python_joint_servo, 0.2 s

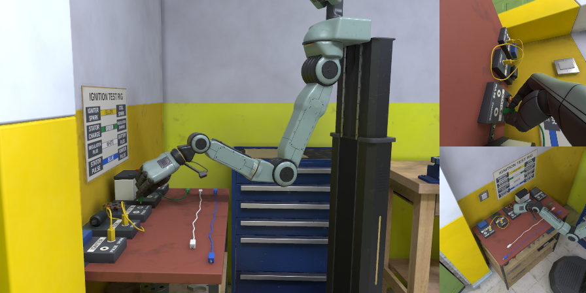R joints 3 17 100 1 -60 -53, 750 -48 78, 46 -49 -74, 79 61 9, 2, tips 21 41 148, 21 70 150, 8 54 76, -13 51 68. Torso joints 669. Base. Camera 900 1191 413, -33 -94 -14, -94 33 0
arm.servo_j([0.050, 0.297, 1.754, 0.023, -1.047, -0.928])
arm.gripper.move(0.002)
arm.move_thumb(0.021, 0.041, 0.148)
arm.move_index(0.021, 0.070, 0.150)
arm.move_middle(0.008, 0.054, 0.076)
arm.move_ring(-0.013, 0.051, 0.068)
torso.move(0.669)
base.move(0.000, 0.000, 0.000)

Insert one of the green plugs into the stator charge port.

arm.servo_j([0.046, 0.294, 1.735, 0.015, -1.030, -0.929])
arm.gripper.move(0.000)
arm.move_thumb(0.023, 0.052, 0.145)
arm.move_index(0.023, 0.059, 0.147)
arm.move_middle(0.008, 0.053, 0.076)
